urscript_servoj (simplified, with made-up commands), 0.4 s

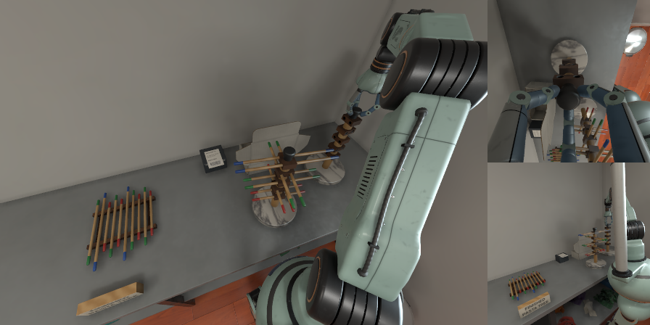R joints 47 35 61 3 80 165, 422 -435 368, 1 0 -100, -85 53 -1, 32, tips 0 -24 146, 20 12 146, -21 12 146. Torso joints 319. Base. Head -22 50. Camera 39 181 766, 59 -24 -77, -38 -93 0
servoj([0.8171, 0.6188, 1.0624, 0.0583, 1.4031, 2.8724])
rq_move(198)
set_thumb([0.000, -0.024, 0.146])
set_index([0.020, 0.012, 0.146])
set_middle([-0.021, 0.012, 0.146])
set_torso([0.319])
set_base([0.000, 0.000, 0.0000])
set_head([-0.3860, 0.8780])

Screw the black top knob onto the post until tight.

servoj([0.8171, 0.6192, 1.0617, 0.0578, 1.4034, 2.8714])
rq_move(183)
set_thumb([0.000, -0.029, 0.146])
set_index([0.024, 0.014, 0.147])
set_middle([-0.024, 0.014, 0.147])
